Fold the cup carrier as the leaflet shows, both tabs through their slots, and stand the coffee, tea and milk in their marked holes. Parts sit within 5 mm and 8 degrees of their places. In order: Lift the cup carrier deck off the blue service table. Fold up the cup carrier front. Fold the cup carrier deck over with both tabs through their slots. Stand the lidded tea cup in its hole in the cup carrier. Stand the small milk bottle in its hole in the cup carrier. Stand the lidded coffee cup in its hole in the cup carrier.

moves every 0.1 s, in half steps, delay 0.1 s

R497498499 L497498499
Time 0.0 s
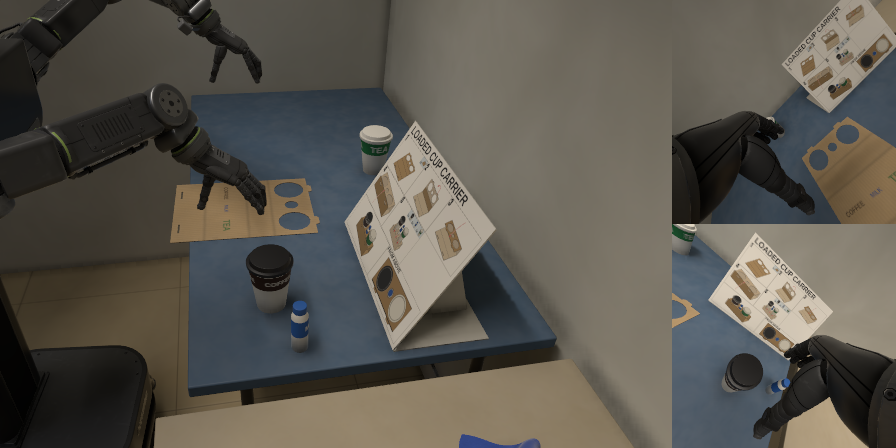C535 R460632454500600500600500509081t513490603i518589604m503590605r489590602l476588586e396584388 L449616559500600500400500491081t513510603i518411604m503410605r489410602l476412586e369575609

R497492499 L497494499
R497478499e501482502 L497480499e502482499
R497460499e501464502 L497460499e502464499
R497444499e501448502 L497442499e502448499
R497436499e501442502 L497434499e503442498
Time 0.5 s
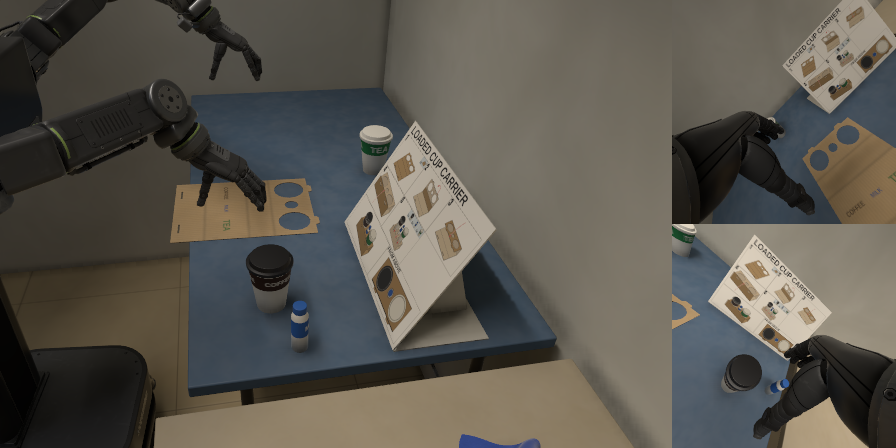C535 R460628454500600500600500509081t513490603i518589604m503590605r489590602l476588586e395580388 L449612559500600500400500491081t513510603i518411604m503410605r489410602l476412586e369571609

R497436499e502442503 L497436499e503442498
R498446501e504446502 L498448501e502444499
R498466501e504458502 L498466501e503458501
hold
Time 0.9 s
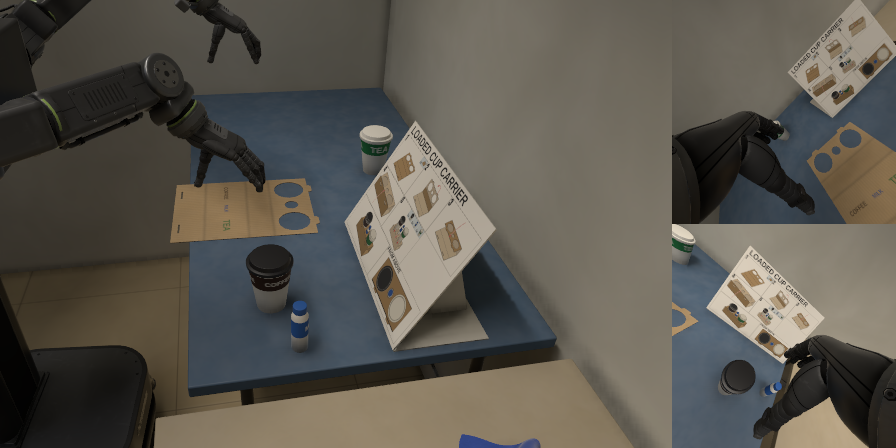C535 R460620454500600500600500509081t513490603i518589604m503590605r489590602l476588586e395573388 L449604559500600500400500491081t513510603i518411604m503410605r489410602l476412586e369564609

hold
hold
hold
L498510504501498497500
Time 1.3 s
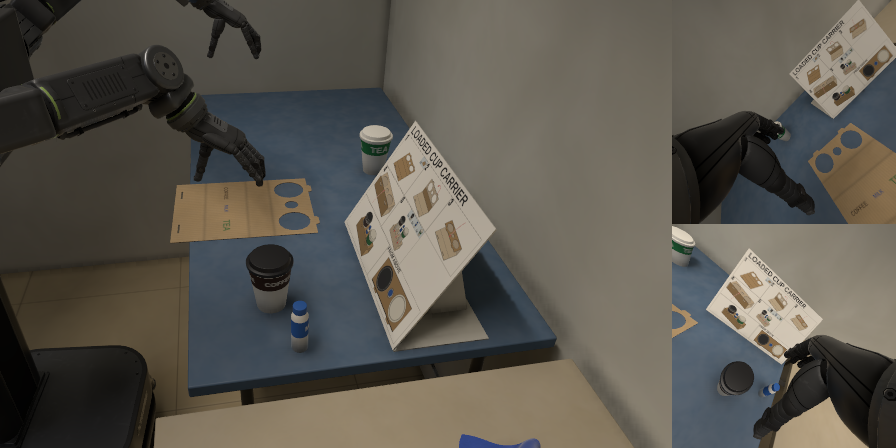C535 R460618454500600500600500509081t513490603i518589604m503590605r489590602l476588586e396570388 L449602559500600500400500491081t513510603i518411604m503410605r489410602l476412586e369561609

L497528509502496496500
L495560522502494492500
L496586534502490489500
L495614547503486486500
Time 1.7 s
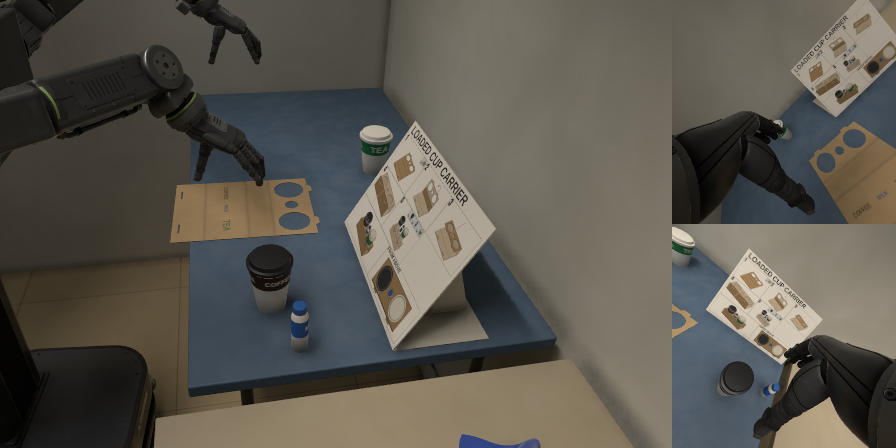C535 R460618454500600500600500509081t513490603i518589604m503590605r489590602l476588586e396570388 L449607561502600501401502489081t513510603i518411604m503410605r489410602l476412586e369563610

L494632552503484486500e486558526
L493642555503484483500e486568526
L491644556503484483500e486580526
L491646556503484483500e490582521
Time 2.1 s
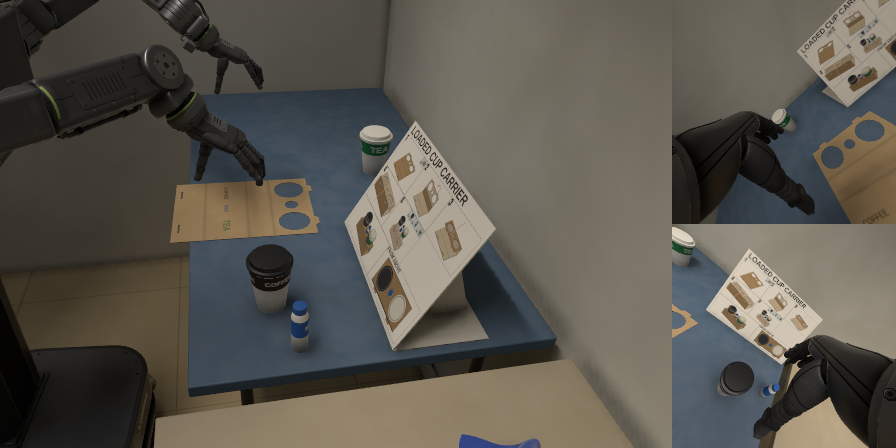C535 R460618454500600500600500509081t513490603i518589604m503590605r489590602l476588586e396570388 L449628570510599503402510481081t513510603i518411604m503410605r489410602l476412586e366572615

L491646556503482483500e492582517
L492638553503484483500e495578511
L493626548503484483500
L494600538503488486500
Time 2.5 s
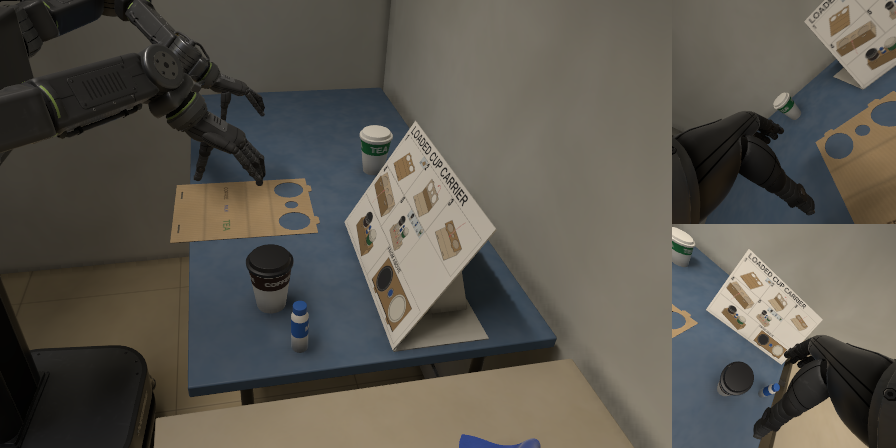C535 R460618455500600500600500509081t513490603i518589604m503590605r489590602l476588586e396570388 L448653579519598506406520471081t513510603i518411604m503410605r489410602l476412586e365588618

L494572528
L496542515501496494500
hold
hold
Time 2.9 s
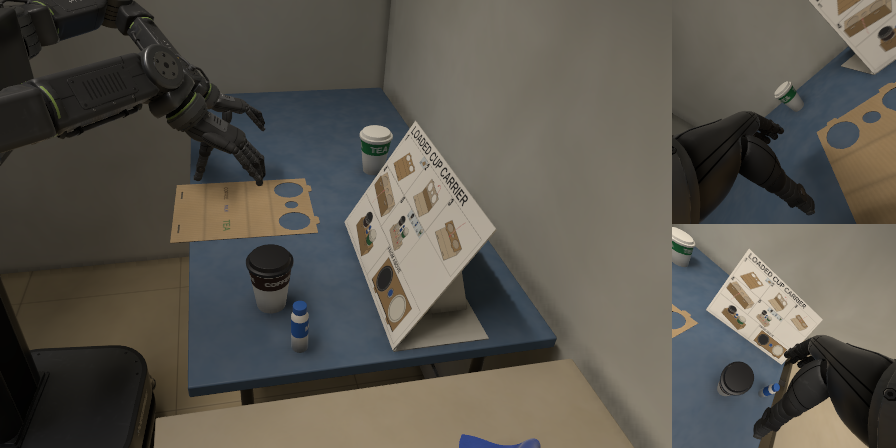C535 R460618455500600500600500509081t513490603i518589604m503590605r489590602l476588586e396570388 L448662583522597507408524468081t513510603i518411604m503410605r489410602l476412586e365592618

L498500501
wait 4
L497496499
hold
hold
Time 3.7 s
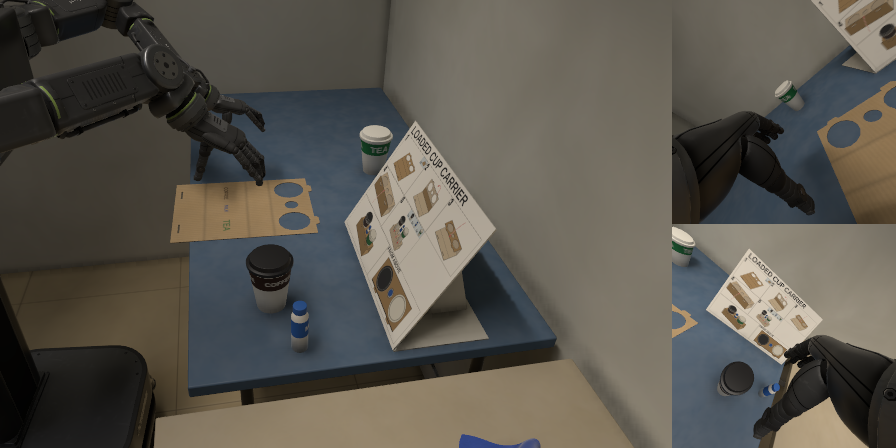C535 R460618454500600500600500509081t513490603i518589604m503590605r489590602l476588586e396570388 L448662583523597508408524468081t513510603i518411604m503410605r489410602l476412586e365593618

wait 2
R494502506504500502500
R486512526515502509500
R472524559535506520500
R452534599558512536500e523518516
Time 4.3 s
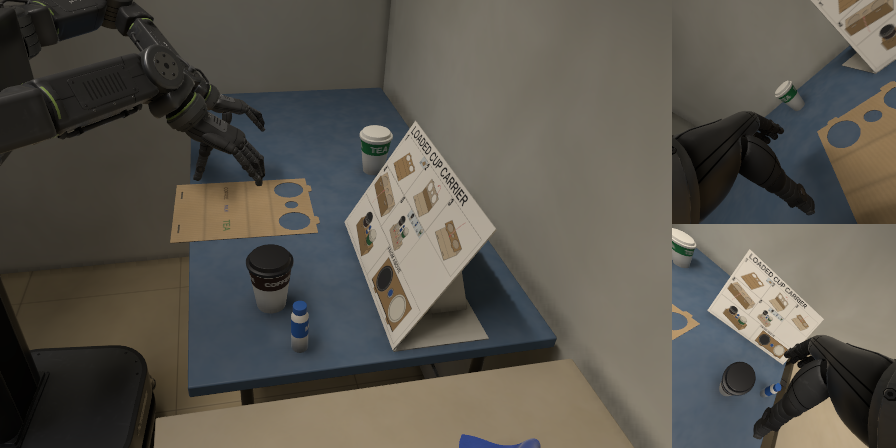C535 R459618456498600502600501509081t513490603i518589604m503590605r489590602l476588586e396570388 L448662583523597508408524468081t513510603i518411604m503410605r489410602l476412586e365593618

R432538633578520556500e531522525
R413530666597532577500e538530532
R398512687611546599500e544548533
R395488697622562626500e546560537
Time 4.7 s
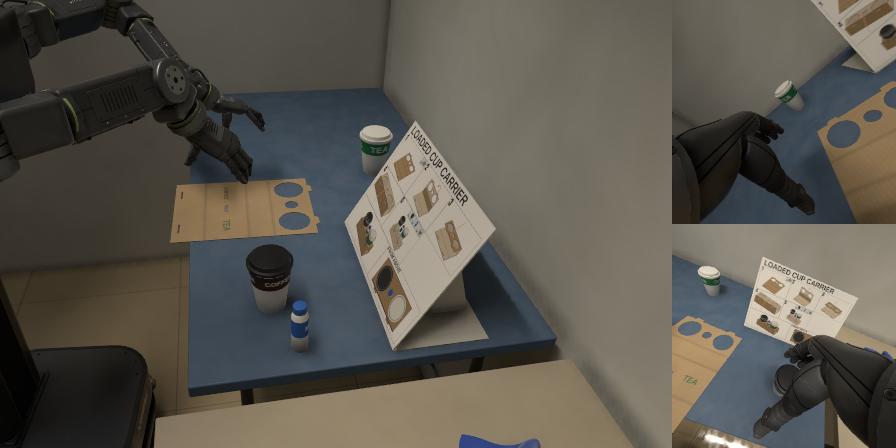C535 R450624475477590538597524504081t513490603i518589604m503590605r489590602l476588586e400573391 L448662583523597508408524468081t513510603i518411604m503410605r489410602l476412586e365593618

R406460694625576652500e548570543
R432440679622590681500e546580548
R468434655614600708500
R511448625602606730500
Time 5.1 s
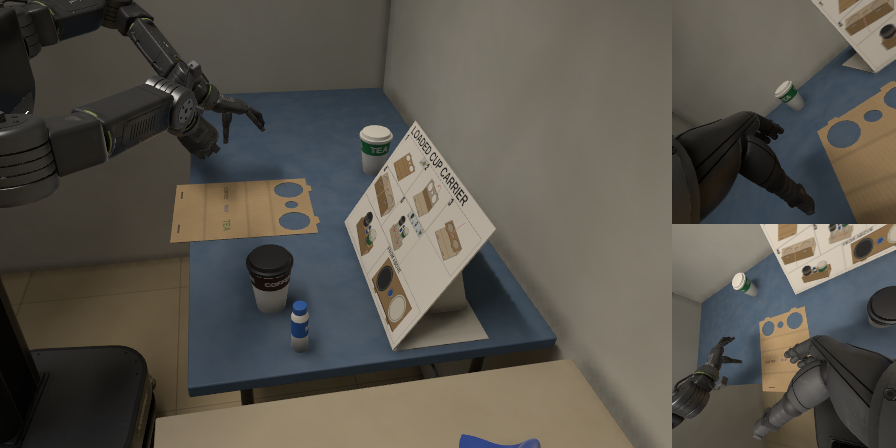C535 R435618508460518590558581510081t513490603i518589604m503590605r489590602l476588586e408582398 L448662583523597508408524468081t513510603i518411604m503410605r489410602l476412586e365593618

R545484593591608747500
R564536563579608757500
R563594540567604760500
R540644524553600758500
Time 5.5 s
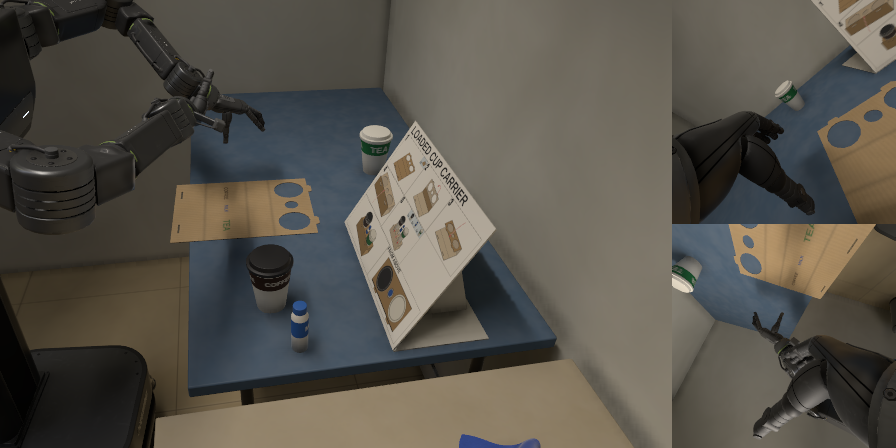C535 R441610526539461584461575553081t513490603i518589604m503590605r489590602l476588586e413598406 L448662583523597508408524468081t513510603i518411604m503410605r489410602l476412586e365593618

R503678512541596746500
R462690504527590729500
R425684499515582708500
R399662495506572683500
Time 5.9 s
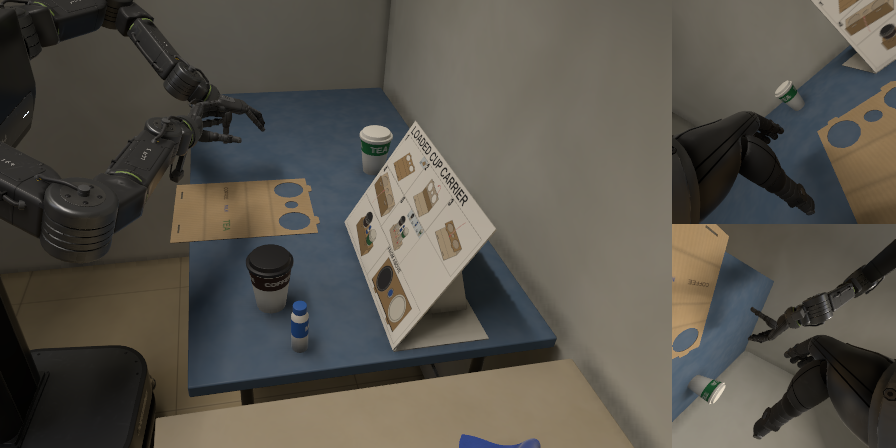C535 R447637528581538544458485590081t513490603i518589604m503590605r489590602l476588586e413615414 L448662583523597508408524468081t513510603i518411604m503410605r489410602l476412586e365593618

R390632493496560654500
R395600493492548623500
R413568495491536592500
R439542495492522560500
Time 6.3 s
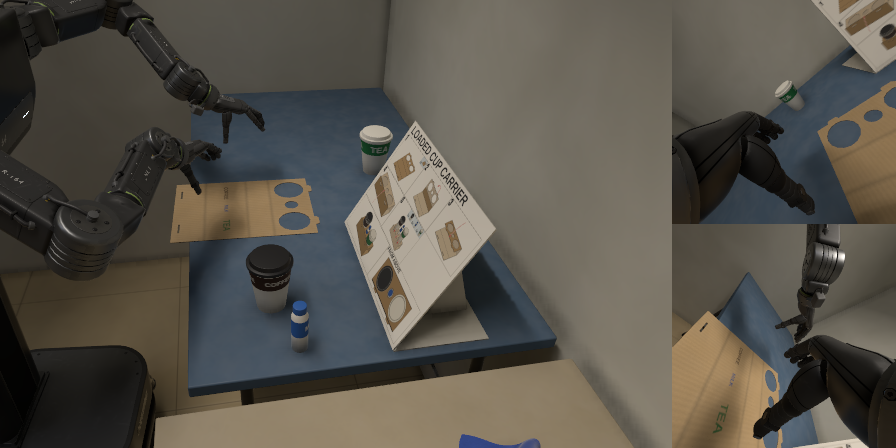C535 R430662527530592524517470594081t513490603i518589604m503590605r489590602l476588586e410628420 L448662583523597507408524468081t513510603i518411604m503410605r489410602l476412586e365593618

R465520497495512532500
hold
hold
hold
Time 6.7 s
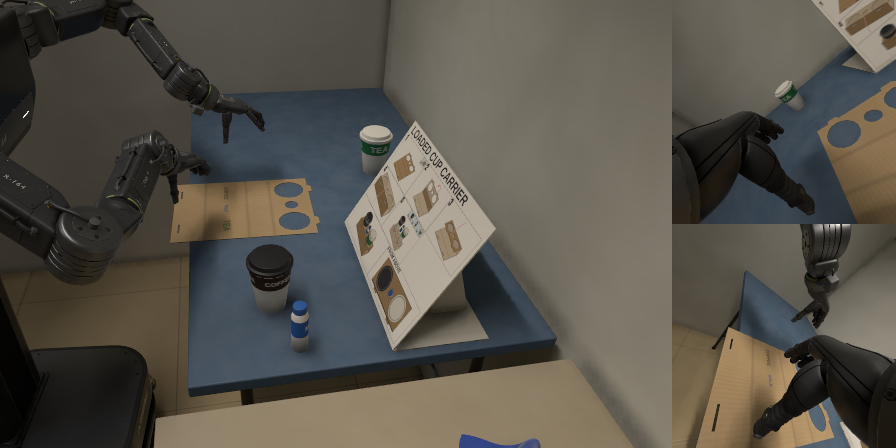C535 R422667527507598519533479592081t513490603i518589604m503590605r489590602l476588586e409631422 L448662583523597507408524468081t513510603i518411604m503410605r489410602l476412586e365593618

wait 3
R498498497
hold
hold
R498498497
hold
hold
Lm500501500
Li498500500m500513500r500507501l500501501
Li497500500m500540488r500532497l501517506
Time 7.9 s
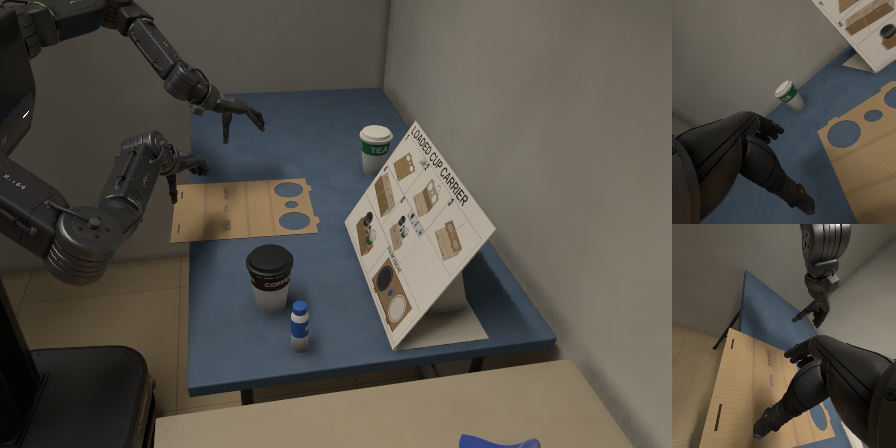C535 R422667527507598519533479592081t513490603i518589604m503590605r489590602l476588586e408631421 L448662583523597507408524468081t513510603i518411604m503412605r489410602l476412586e365593618

Li496500500m501546471r501553476l505543499
Li497500500m502533461r502545460l506552476
Lm502514471r501521460l504533460
Lm501504486l501510468
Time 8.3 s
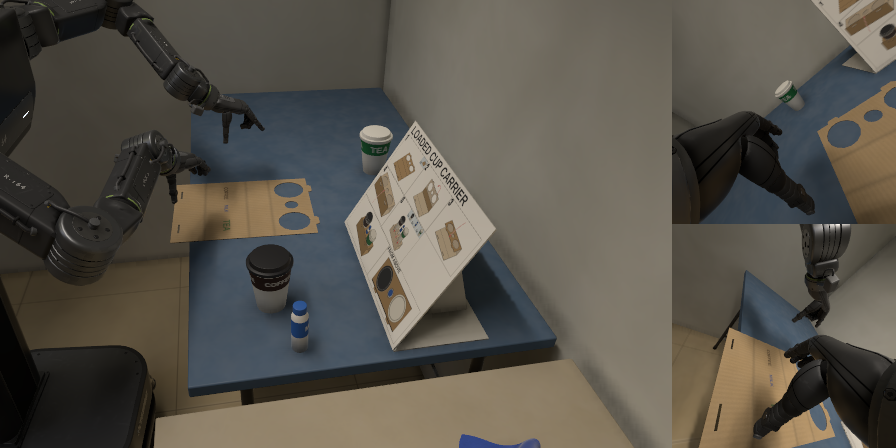C535 R422667527507598519533479592081t513490603i518589604m503590605r489590602l476588586e408631421 L448662583523597507408524468062t513510603i514411604m504460577r491463579l481457583e365593618

Lm500501495r500500494
Lr500500498
Rt504502501i500502499 Ll500500498
Rt528520501i501508497m500507499r500502499
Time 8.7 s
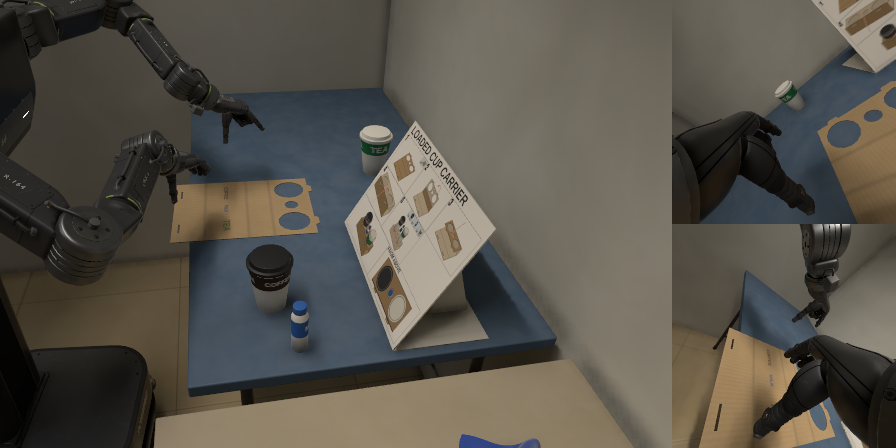C535 R422667527507598519533479592081t513490603i518589604m503590605r489590602l476588586e408631421 L448662583523597507408524468061t513511603i513411604m505463562r491467557l482467551e365593618

Rt548546491i503521488m500517496r499510496l498503498 Lr500500499
Rt543567474i504529480m500529488r497520490l495508494 Lr500499499
Rt512573461i504523481m500528484r497522487l492514488
Rt487554468m500516490r497520485l492513488
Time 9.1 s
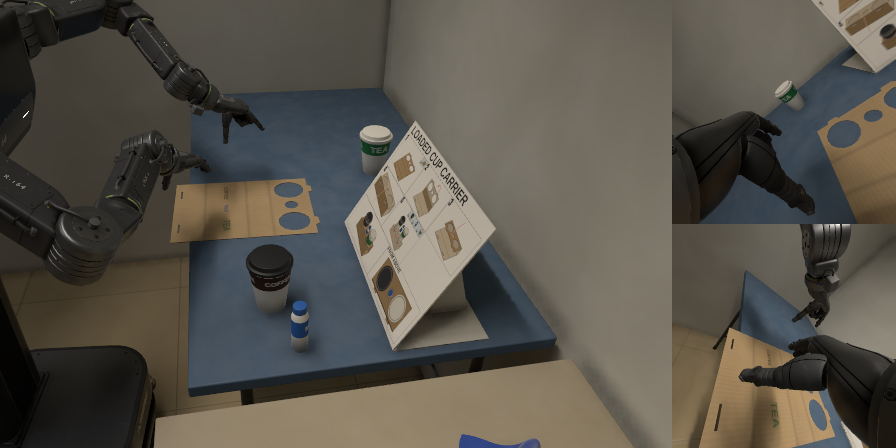C535 R422667527507598519533479592064t562532595i520609593m503608601r488601598l474590584e408631421 L448662583523597507408524468061t513511603i513411604m505463562r491467556l482467550e365593618

Rt481529483i501504495m500507493
Rt491510494m500505495r499506494
Rt494504498
Rl500500499 B499502496
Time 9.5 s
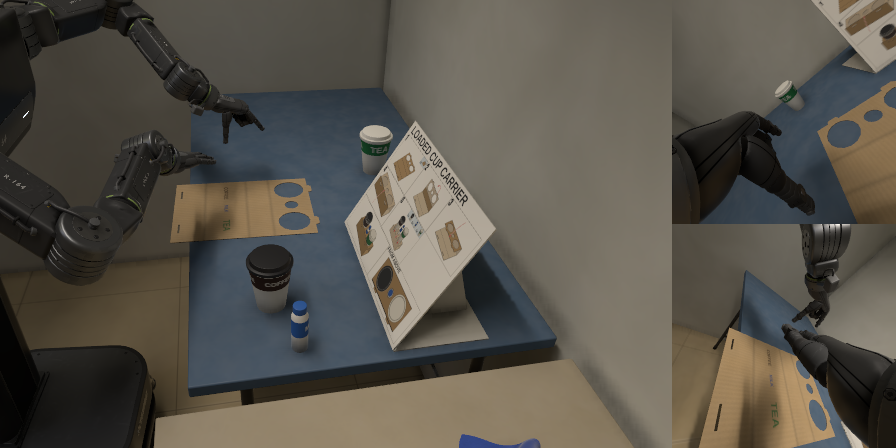C535 R422667527507598519533479592026t550585563i523620582m503626588r485621583l467603572e408631421 L448662583523597507408524468061t513511603i513411604m505463562r491466556l482467550e365593618

B498508485
B496517470
Rl500500499 B494525455
Rl500500499 B492532442
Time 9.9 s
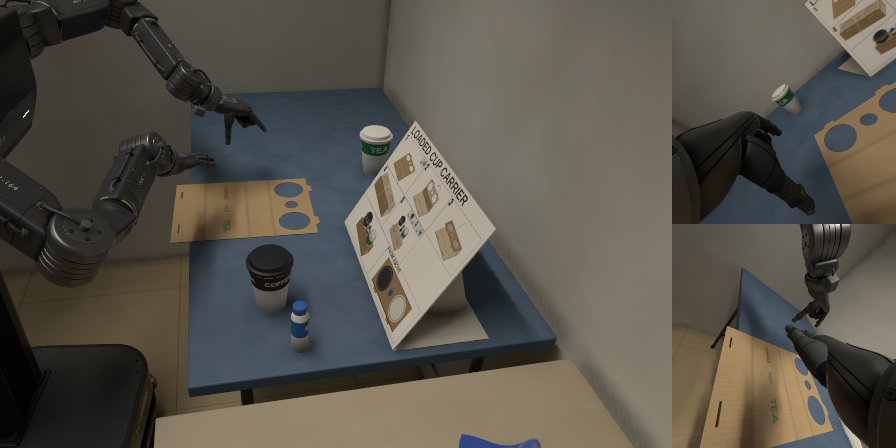C535 R422667525508598519539479590025t547587563i523620582m503629585r485622582l467601574e401631421 L452662579523597506407524474061t513511603i513411604m505463562r491466556l482467550e372593620

L497500502 B491537433
Rl499503496 B491540428
B491540428
Rl499503496 B492538431
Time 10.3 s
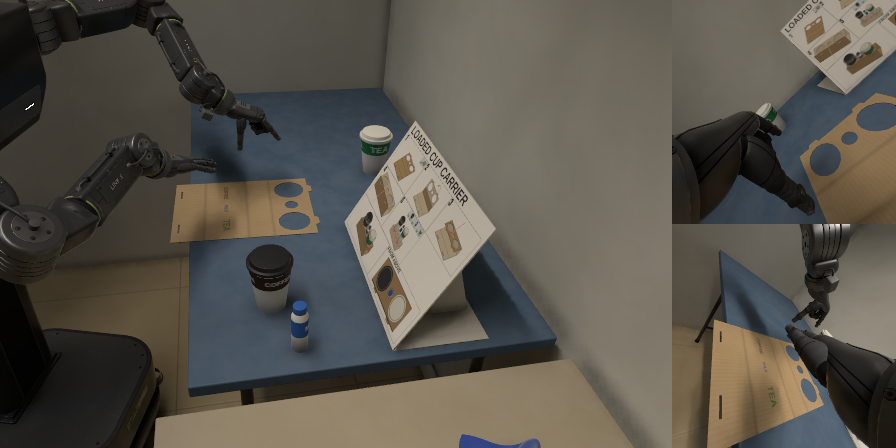C535 R422667521512598517555479581025t547587563i523620582m503629585r485622582l467601575e380631423 L462662569524597501403524493061t513511603i513411604m505463562r491466556l482467550e393593624

B493534439
B494528450
B495520464
B497511480
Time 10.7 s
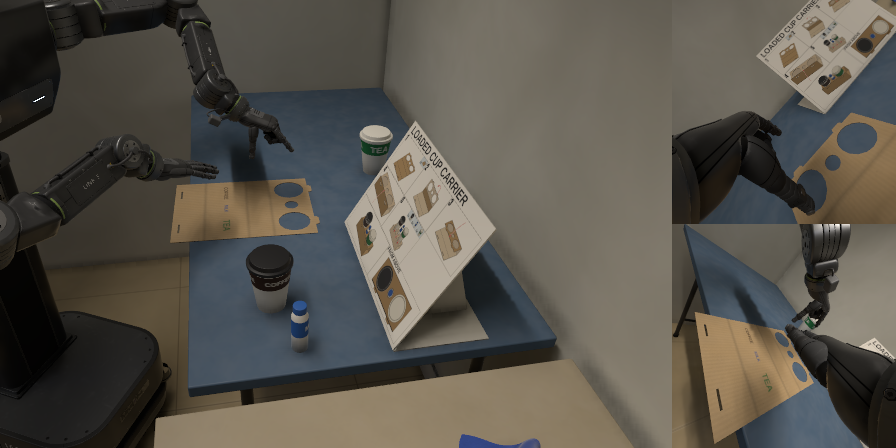C535 R422667517514598514568480570025t547587563i523620582m503629585r485622582l467601574e365631427 L469662558524597497403524509061t513511603i513411604m505463562r491466556l482467550e409593623

hold
hold
hold
hold
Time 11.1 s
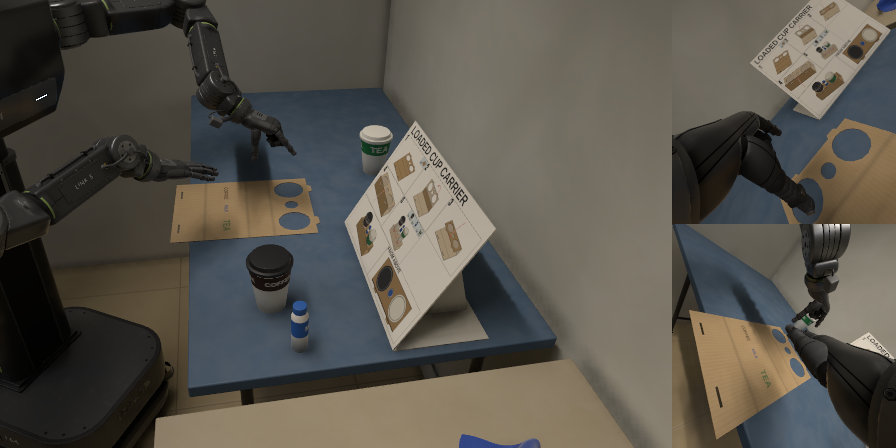C535 R422667516515598514570479569025t547587563i523620582m503629585r485622582l467601574e364631427 L470662556524597497404524511061t513511603i513411604m505463562r491466556l482467550e410593623

hold
L497498499e498508501
Le493524504
Le488538510
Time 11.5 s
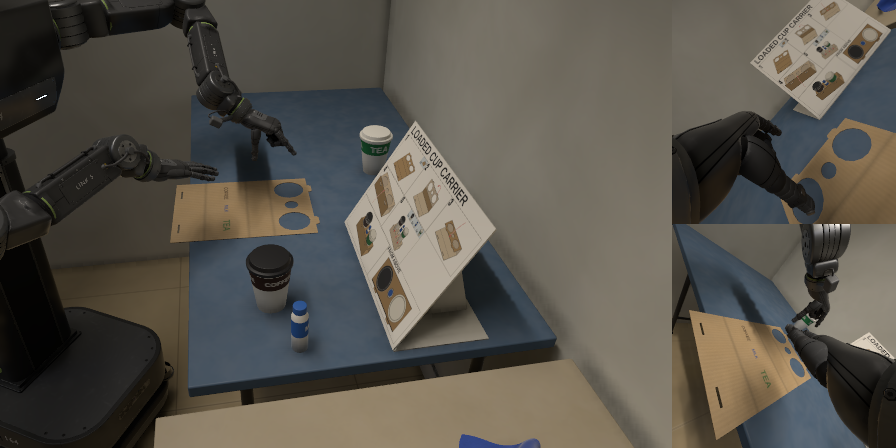C535 R422667517515598514570479569025t547587563i523620582m503629585r485622582l467601574e364631427 L470662556524597497404524511061t513511603i513411604m505463562r491466556l482467550e409593624

Le485548510
Le483548511
Le482548509
Le481548510
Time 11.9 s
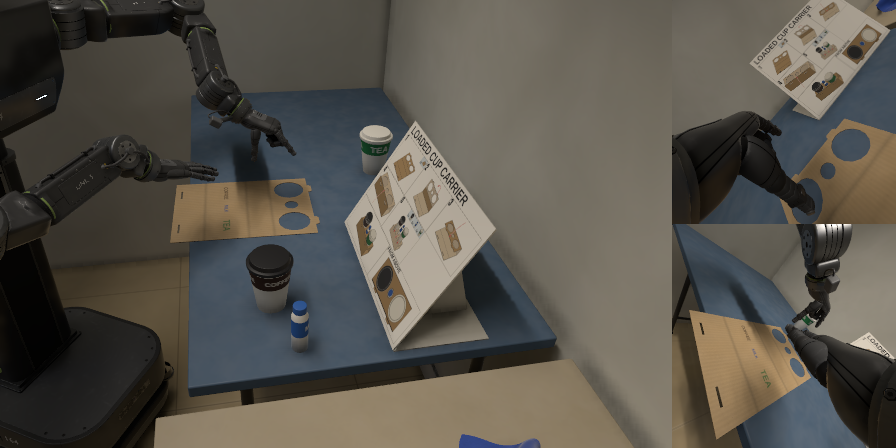C535 R422667516515598514570479569025t547587563i523620582m503629585r485622582l467601574e364631427 L470662556524597497403524511061t513511603i513411604m505463562r491466556l482467550e407601626

Le483546507
Le482550505
hold
Le489528502
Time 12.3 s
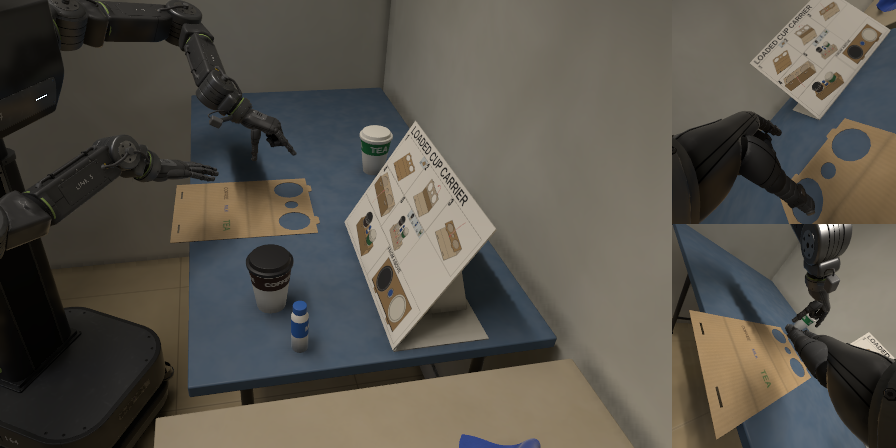C535 R422667516515598514570479569025t547587563i523620582m503629585r485622582l467601574e364631427 L470662556524597497403524511061t513511603i513411604m505463562r491466556l482467550e404607627

hold
hold
hold
hold
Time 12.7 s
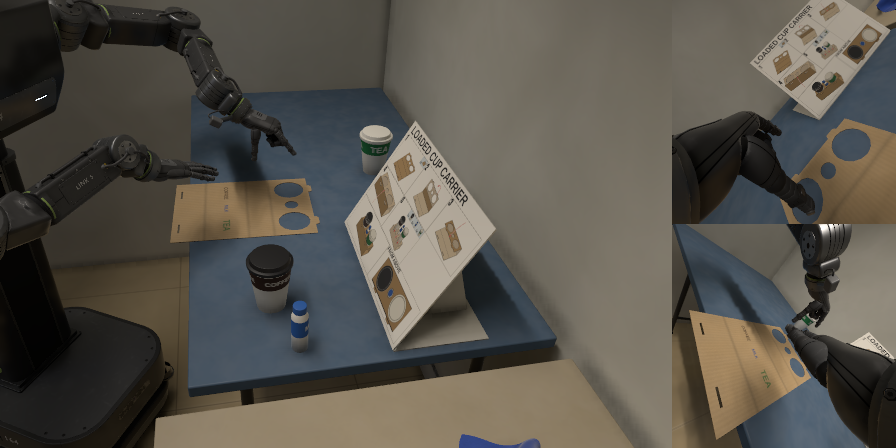C535 R422667516515598514570479569025t547587563i523620582m503629585r485622582l467601574e364631427 L470662556524597497403524511061t513511603i513411604m505463562r491466556l482467550e403610627

hold
R502516499 L509512499499498503500t500496501i500504501
R507536500 L519530497500494507500t500492501i500509500
R518568502 L540558495500490514500t500489496i500512494
R528596503500502500500 L558584493502486521500t500488490i500514487
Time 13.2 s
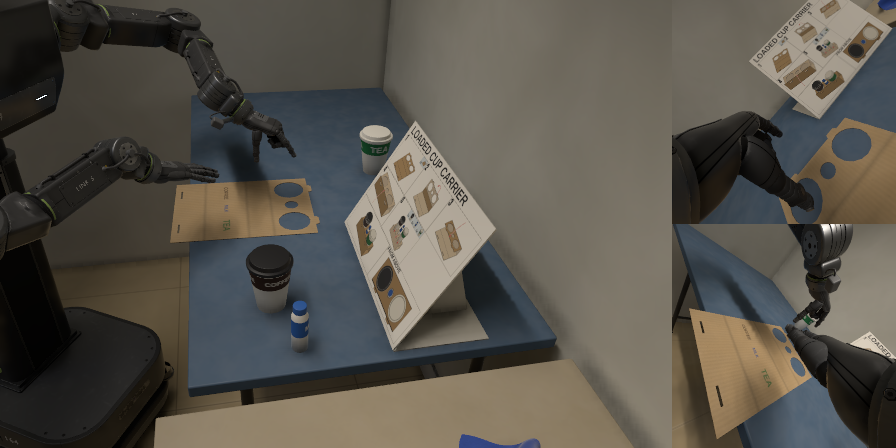C535 R422669516515598514570479569025t547587563i523620582m503629585r485622582l467601574e364632428 L471664556523597497403523510054t513506604i513416605m505463562r491466556l482467550e404611626

R535620503 L571602491502484525500t500488487i500510488
R535630503 L575610491502482528500t500492496i500502499
R530622502502502499500 L571606491501484523500t500488498i501510498m500500498r500500498l501500499
R524608501501502497500 L559596492502486521500t500499497i500501498m501500500r501500500l501500500
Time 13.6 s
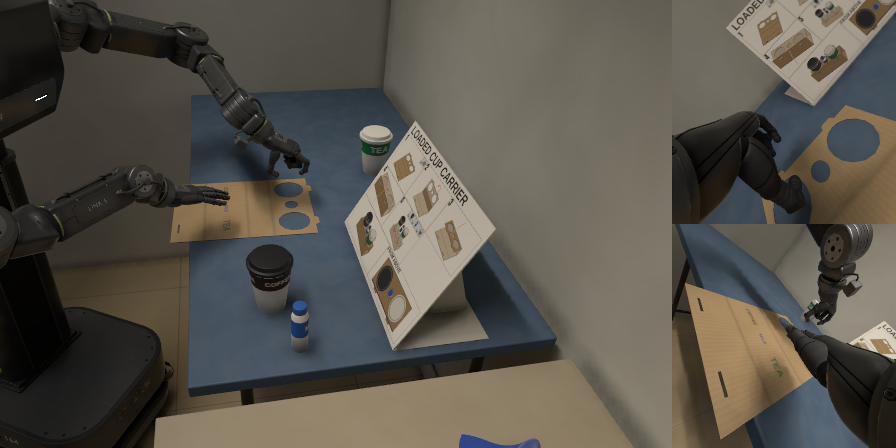C535 R428688517514598514570480568025t547587563i523620582m503629585r485622582l467601574e363639435 L482681555508600499400508501031t513490595i513430595m505463562r491466556l482467550e412620613

R516584502 L540576495502490513500t500496499i500505498m500500499r500500499
R507562500 L522558497t499504497i499495499m500500501r500500501
R501542502 L509544499
R499530498 L502536499t500503498e505514478
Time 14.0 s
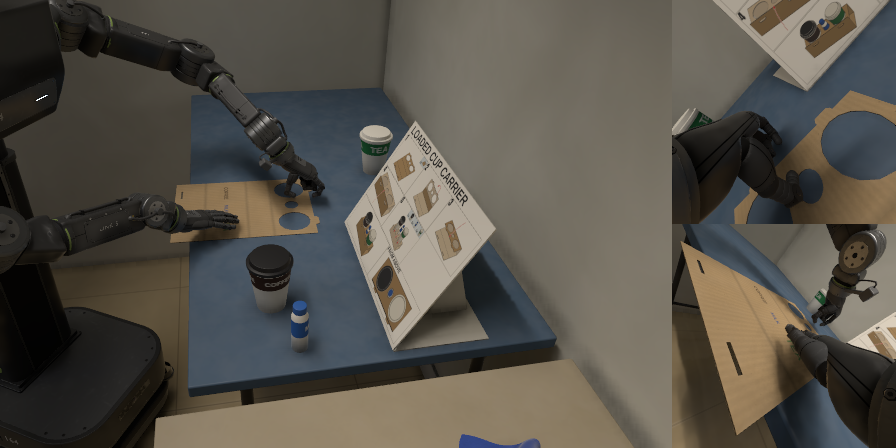C535 R431702517515598514571479568025t547587563i523620582m503629585r485622582l467601574e363643440 L489693554500600500400500496027t513488592i513434592m505463562r492466555l482467550e414625604

R497520499 L499526498e503510483
L499518498e502504489
R499508498m501498503 L499510498
Rm501497504
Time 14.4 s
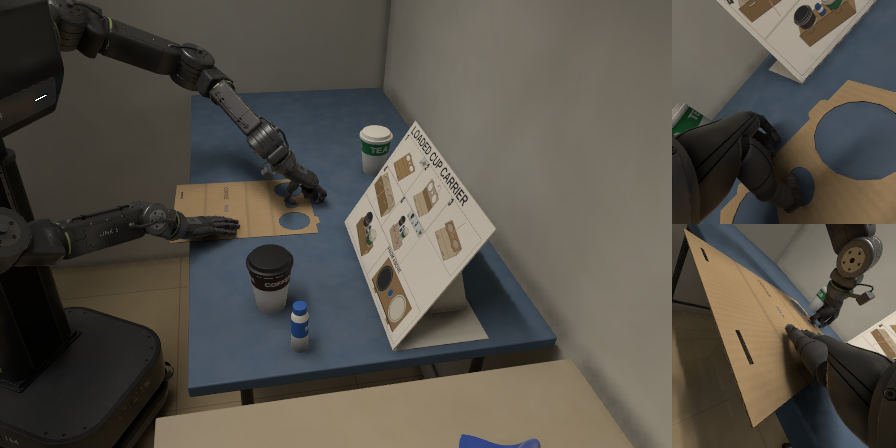C535 R431704517516598515570478568027t547587563i523621580m503631583r485623581l467601574e362644440 L489697554500600500400500496030t513490591i513431592m505463562r492466556l482467550e414626603

Rm501496505
Ri500498502r500498502
Rm501495505
Ri500498503r500498502
Lt500498500i500503500
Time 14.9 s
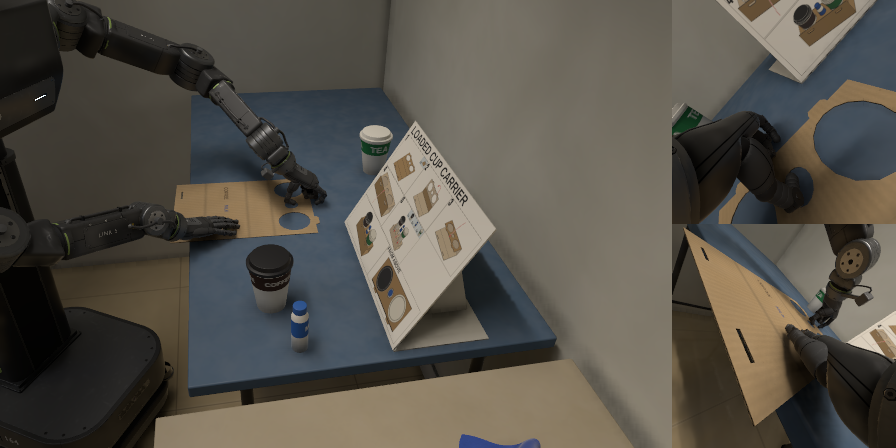C535 R431704517517597515570477567027t547587563i523621580m504631583r485623581l467601574e362644441 L489697554500600500400500496030t513490591i513431591m505463562r492466556l482467550e415626602

Rr500498503 Lt501495500i501505500
Ri499499501
Ri499498502m500496505 Lt501495500i501505500
Rr499499501 Li501505500
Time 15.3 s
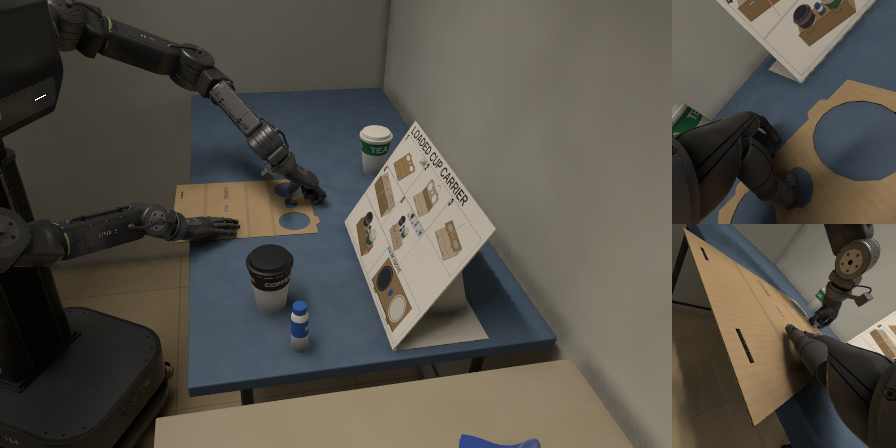C535 R431704517517597516570477567026t547587563i523621580m504631583r485623581l467602574e362645441 L489697554500600500400500496024t513486590i514436591m505463562r492466556l482467550e415626602

Li500505500
Ri499497503m500494506 Lt500498500i500504500
Rm500494507r499498502 Li500504501
Lt501497500i501504501
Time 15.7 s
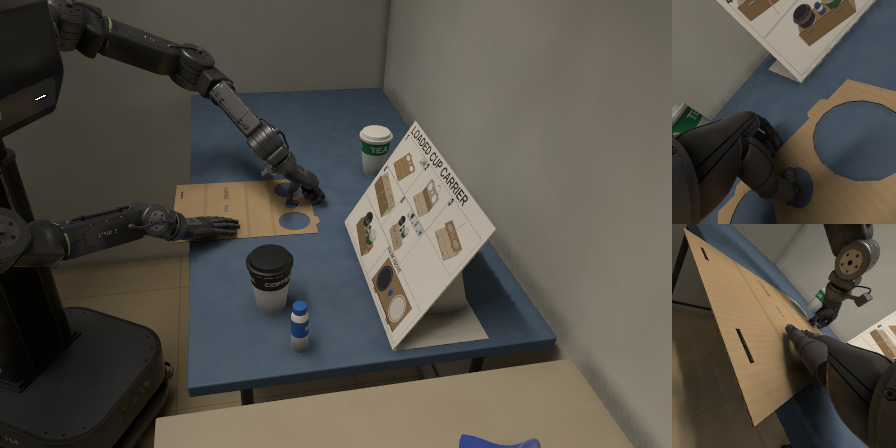C535 R431704518517597516570477567026t547587563i523621581m504630583r485623581l467602574e362645441 L489697554501600500400501496019t513484590i514441591m505463562r492466556l482467550e415626602

Rr500497503 Lt500498500i500503500
Rm501493508 Lt500496499i500504499m500500499r500500498l500500499
Lm500500498l500500498
Ri500497503 Lr500500498
Lt500497499m500500498
L498504501
Rl500500499
Rm501493507
Rl500500499
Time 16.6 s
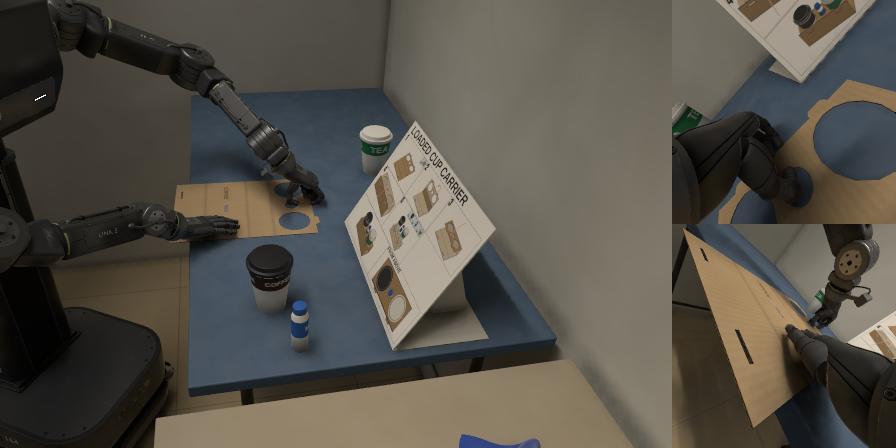C535 R431704518517597516570477567025t547587563i523620581m504630585r485621582l467601574e362644441 L489697554501600500400501496018t514483591i514441591m505463559r492466553l482467548e415626602

Rm501492508l500502497
L498502501500500500500
L498500501501500497500
L497494502501500494500
Ri499498503 L497486502502500489500
Rm501492509l499502497 L497480502502500484500t500497498i501505498r500499499
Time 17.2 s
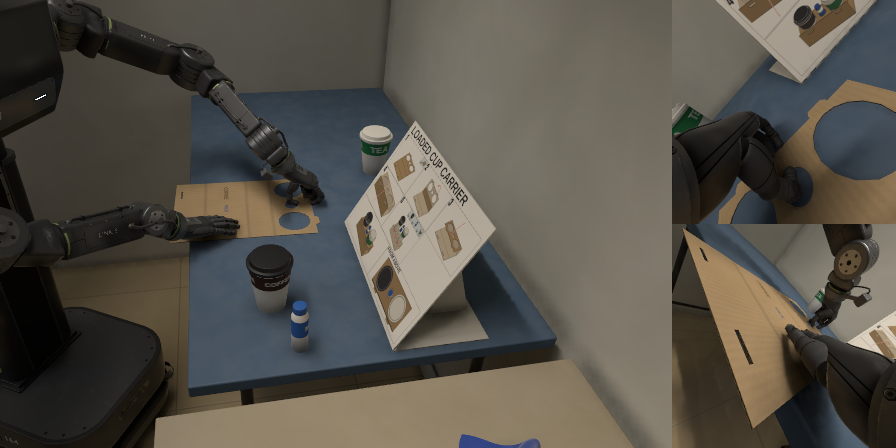C535 R431704518517597516570477567025t547587563i523620582m504629585r485621582l467601575e362645441 L489697554502600500400502496018t514483591i514441592m505463559r492466553l482467548e414626603

Rr500499502 L497474502504500481500t500494498i502508498m500500499r500499498l500499499
Rm500491509 L494470502503500476500t499493498i501509497m500500498l500499498
Rm500493508 L493466500504500473500t499492497m500500497r500500498
Ri499498502r500496504 L490464499505500468500t499491497i501510496r500500498l500500498
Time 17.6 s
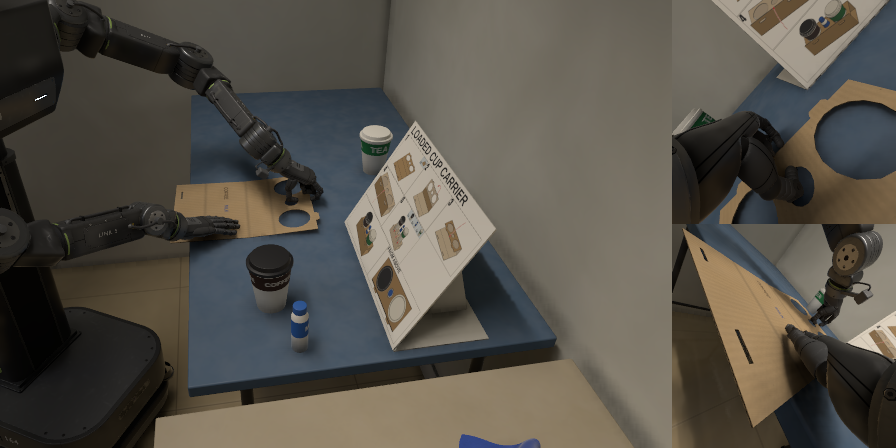C535 R431704518517597516570477567025t547587563i523620582m504630585r485622582l467601574e362645440 L489694554511599502401511496018t515483591i514442592m505463558r492465552l482466547e413626605

Rm500491509r500495504 L487460499505500463500t499490496
Rm500488511r500496503 L484456498507500460500i502511495m500500499r500499499
Rm500489510r499500500 L482454498506500458500t499489496
Rm500492507 L478454495507500457500t499488495i502512494
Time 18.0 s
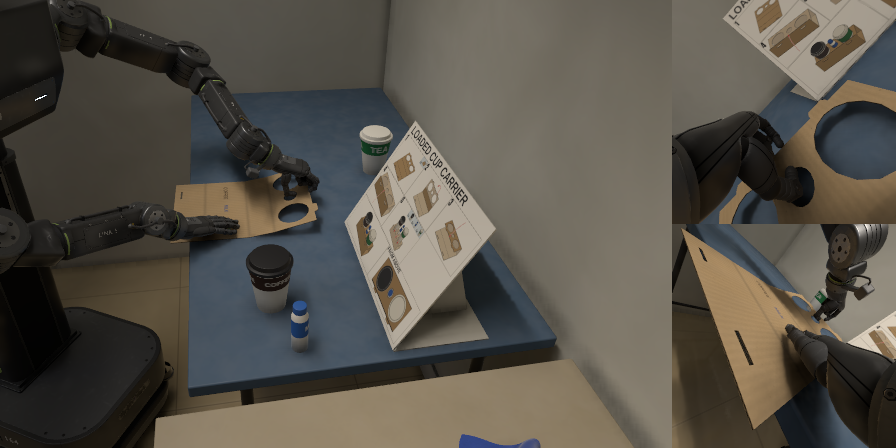C535 R431704518517597516570476567025t547587563i522620582m504629586r485620583l467601574e362645440 L488688554529596504404529496018t514483592i514442592m505463556r492465550l482466545e410627609

Rr499500500 L475454495507500457500i502513494
R496508498i500499501 L472454494507500457500t499487495
Rm500491509 L471454495507500457500t500486494i503514493r500500499e488506510
L468456495507502457500
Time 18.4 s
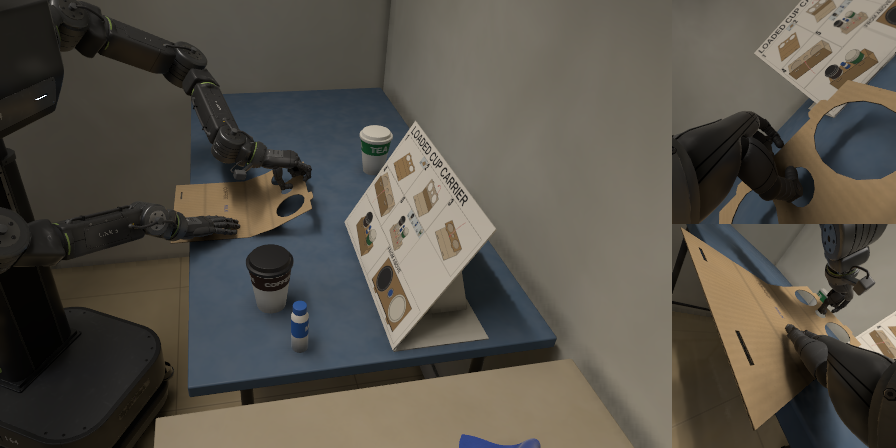C535 R431704518517597516570477568025t547587563i522620581m504629585r485621582l467601574e362645441 L485680554553584508415553498018t514483592i514442592m505463556r492465550l482466545e407629612

Rr500499501 L467458493507502457500t499485494i503515493l500499499
L464462493506502458500t499484493i503516492m500499499
Rm500490510 L463464491506500458500e477530501
L464468493505500461500t499483493i503517491e471536500
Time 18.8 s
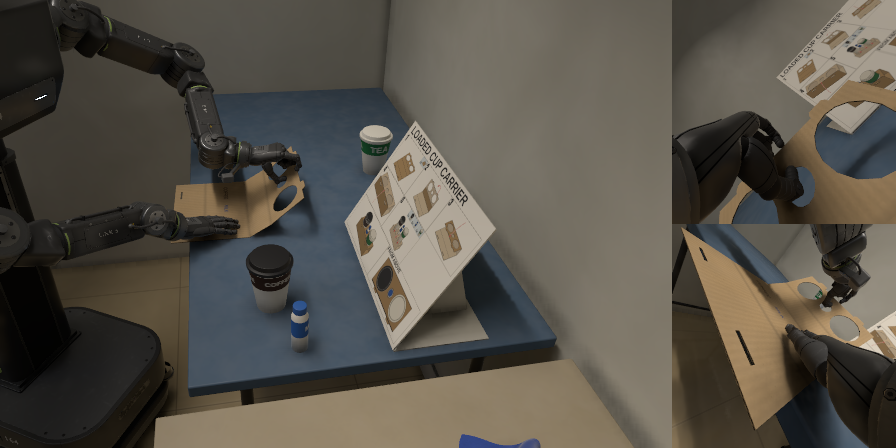C535 R431704518517597516570477567025t547587563i522620581m504629584r485622582l467602574e362645441 L481673553569572511428569500018t515483592i515442592m505463555r492465549l482465544e405630613

L467474493506500465500t502489497i501508498m500500499r500499499e468540499
Rm501489510 L481486496503500479500t502493499i500505501l500500499e476530499
Rm501489511 L492496498502500492500t500508505i497497507m500501508r500502507l501502506e484520498
Rr501499502 Lt500505504i497499505
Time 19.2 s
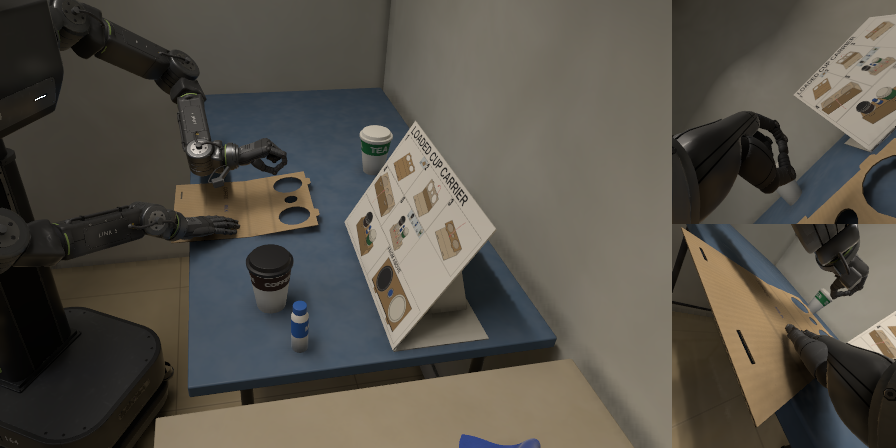C535 R431704518517597516570477567025t547587563i522620581m504629585r485621582l467602574e362645440 L476668553581557512442582502000t515466587i519458587m505462554r492464548l482465544e401635614

Rm500490510 Lt500501503i498500503
Rr501499501 Lt500497501
Rr501500500 Lt500495500
R499500498500500500500m500489511r500500499l500500499 Lt500494500
